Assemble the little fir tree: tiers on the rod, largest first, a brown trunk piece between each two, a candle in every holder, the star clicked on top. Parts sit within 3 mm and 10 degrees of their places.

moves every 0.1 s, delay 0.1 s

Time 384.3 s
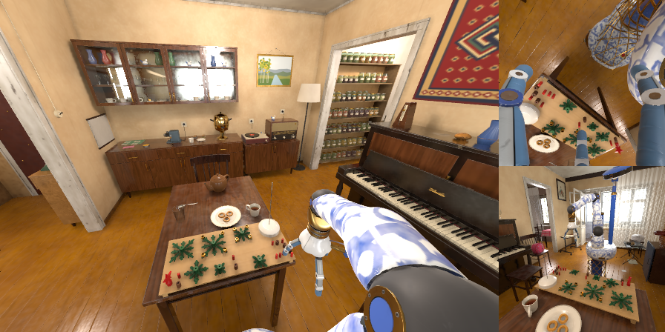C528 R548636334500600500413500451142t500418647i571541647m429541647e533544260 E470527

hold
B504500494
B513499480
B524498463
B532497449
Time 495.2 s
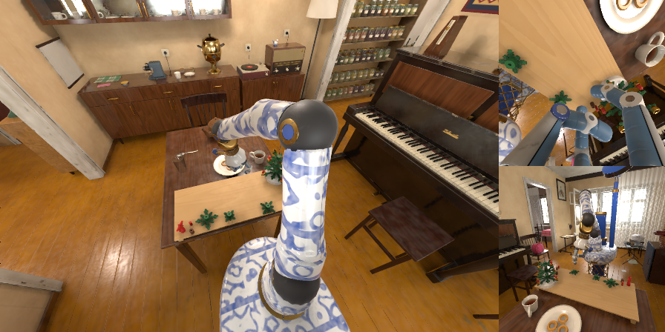C548 R488644371519597515575476562033t500528602i520511647m480511647e523543308 E482547

R460515469492493509500e499504508
R460515469492493509500
R461516469491493509500
R460515469491493509500
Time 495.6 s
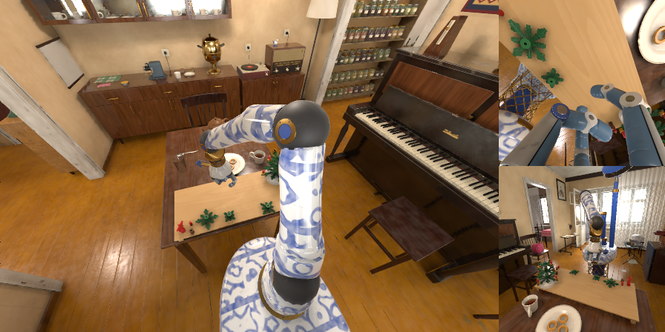C548 R470650358506600505570492571033t500528602i520511647m480511647e521545311 E482547

R460516469491493508500
R460516469491493508500e492514520
R460516469491493507500e490516521
R460517470492494507500e486518520
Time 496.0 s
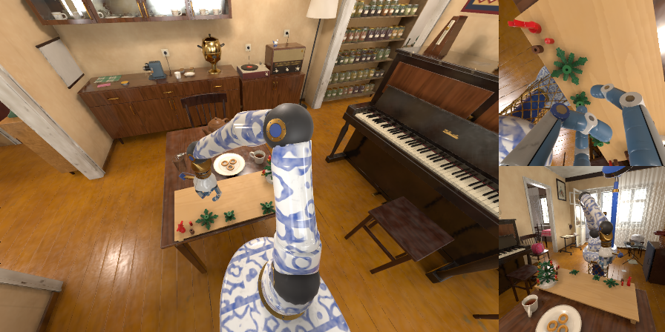C548 R453657344495600492563509577033t500529602i520511647m480511647e517549317 E482547

R461519471493495506500e482519518
R464519472494495505500e481519517
R470519477495496504500e482518514
R477519483496498503500
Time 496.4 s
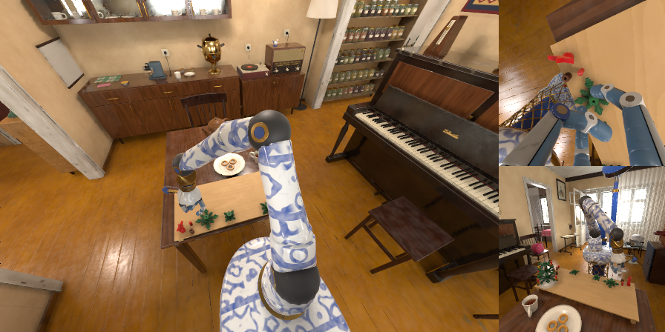C548 R437665332490598482555520581033t500528602i520511647m480511647e509557325 E482547

R488516491498499502500
R496512497
R500506499500500501500
hold
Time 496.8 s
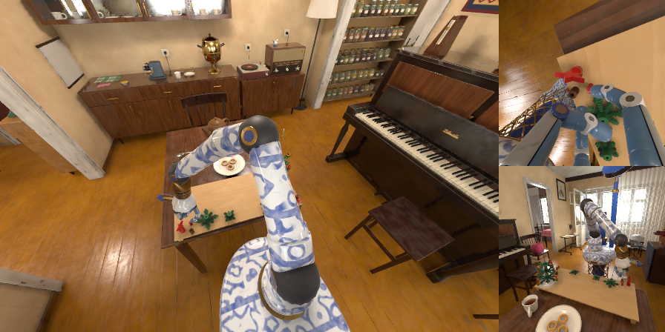C548 R432671328488597479554524581033t500529602i520511647m480511647e504562328 E482547

hold
hold
R500505500
R500511500
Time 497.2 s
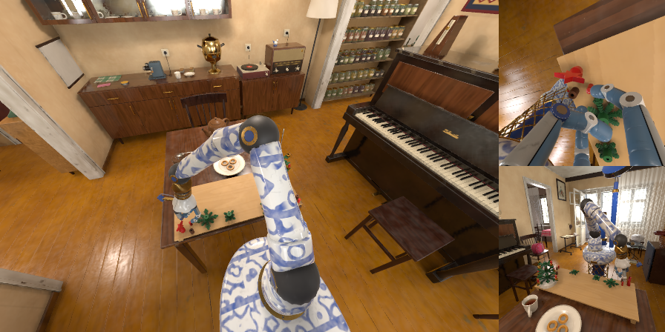C548 R432671328488597479554524581033t500528602i520511647m480511647e504562329 E482547

R499517500500500501500
R500519500
R500516500
R500511500501500500500
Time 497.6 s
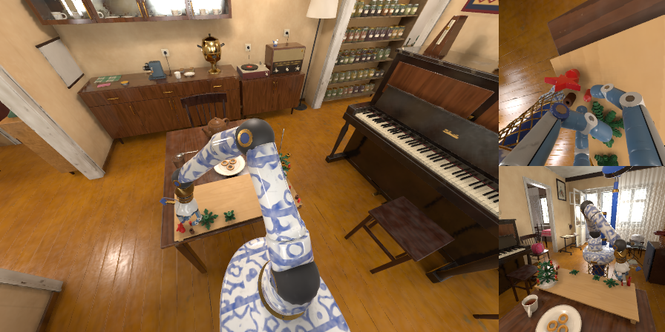C548 R432679328487597479553525581033t500528602i520511647m480511647e502565331 E482547

R500505500
hold
hold
hold
Ri492495500m508496500
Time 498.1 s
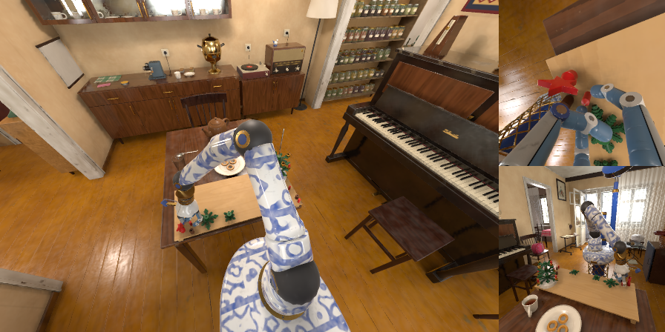C548 R432681328487597480553524581033t500529602i520511647m480511647e501566331 E482547

Ri491495500m509495500
Ri491495500m509495500
hold
Ri496498499m504498499
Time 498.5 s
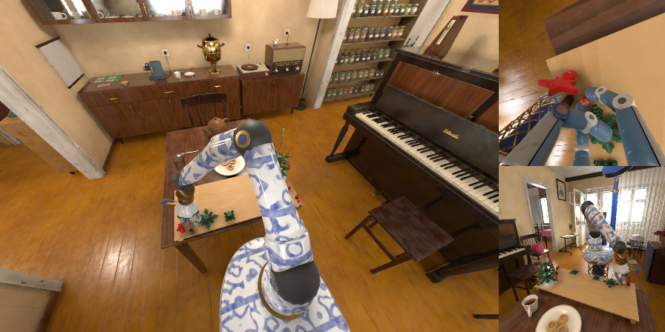C548 R432681328487597480553524581022t500528602i513507647m487507647e501566331 E482547

Ri494498498m506498498
Ri492498497m508498497
Ri490498496m510498496
Ri489499495m511498496
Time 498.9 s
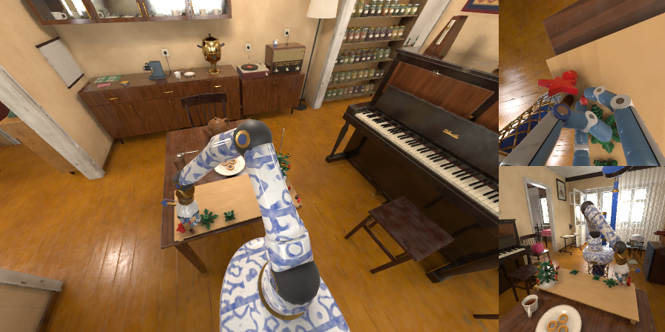C548 R432681328487597480553524581020t500528602i512506647m488506647e501566331 E482547

Ri488499494m512498495
hold
hold
R500495500
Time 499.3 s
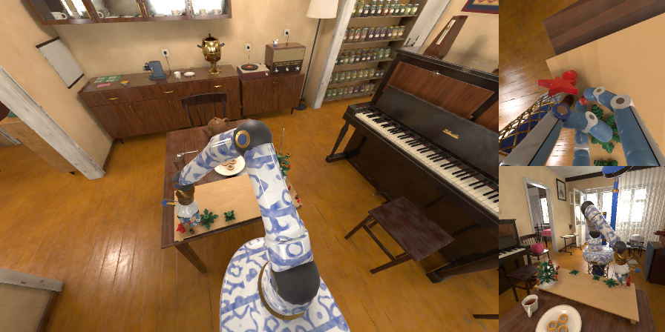C548 R432681328487597480553524581020t500528602i511505647m488505647e501566331 E482547

R501489500
R506482502
R513477505e519487496
R526477509500502500500e529484495
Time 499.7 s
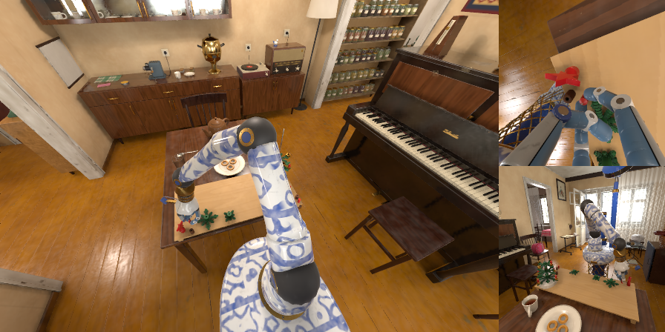C548 R434675329487597480553524581020t500528602i511505647m488505647e503564330 E482547

R538480513
R546484515499503500500
R550487517499503500500
R551489518499504499500
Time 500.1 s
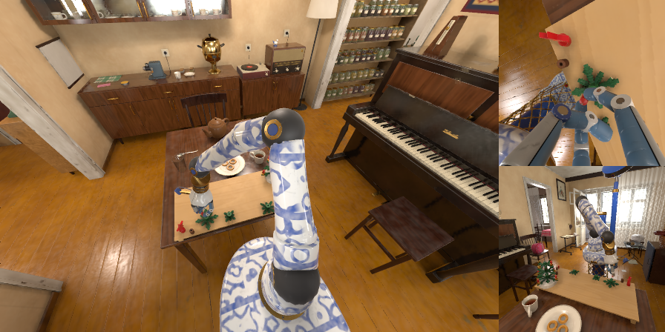C548 R450667334485597481556524579020t500528602i511505647m488505647e517556326 E482547

R551490518499504499500e537490487
R552491518500504499500e536492487
R552491518500504499500e534492485
R552491518499504499500
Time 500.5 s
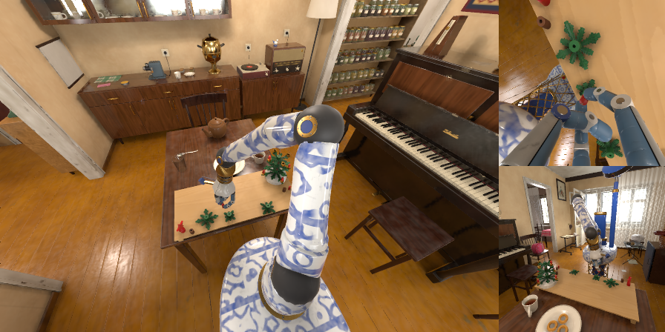C548 R472663342484597482561524575020t500528602i511505647m488505647e533551320 E482547

R551492518499504499500
R551492518500505500500
R551491518500505499500e524497484
R552491518500505499500e523500486
